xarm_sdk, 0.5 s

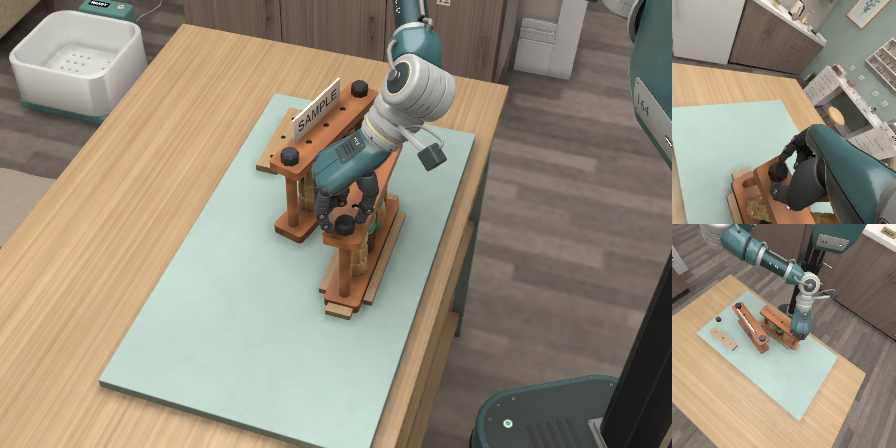R 497 -55 193, 0 0 -100, 100 10 0, 19, tips 13 22 125, 17 68 126, 7 45 69, -10 42 61, -22 41 56. Base. Camera 671 771 1064, -13 -68 -72, -98 20 0
arm.set_servo_cartesian([496.8, -54.7, 193.4, -179.9, -0.1, 95.7])
arm.set_gripper_position(170)
arm.move_thumb(12.9, 22.0, 124.6)
arm.move_index(17.3, 67.8, 125.9)
arm.move_middle(6.6, 44.5, 69.3)
arm.move_ring(-9.9, 42.4, 61.5)
arm.move_little(-21.7, 40.8, 56.0)
base.move(0.0, 0.0, 0.0)

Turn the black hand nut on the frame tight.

arm.set_servo_cartesian([497.1, -54.9, 193.3, -179.8, -0.1, 95.6])
arm.set_gripper_position(0)
arm.move_thumb(4.0, 37.5, 123.8)
arm.move_index(27.7, 52.5, 124.1)
arm.move_middle(6.6, 44.5, 68.5)
arm.move_little(-21.1, 40.8, 55.2)
